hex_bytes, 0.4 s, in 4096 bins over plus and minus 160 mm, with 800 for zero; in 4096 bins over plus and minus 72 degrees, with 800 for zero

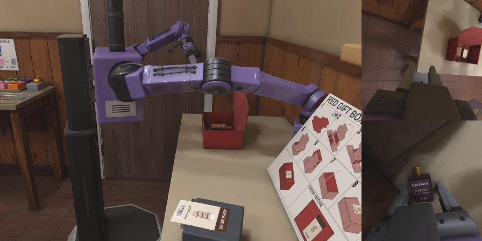R 449 446 889, 9 100 0, -91 9 41, 68. L 80 240 1459, 36 87 -32, -7 -32 -94, 34. Base. Camera 1245, 1 34 94, 100 -2 0

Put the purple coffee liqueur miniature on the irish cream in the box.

800800800800800800B40800800800800800800A35800800800
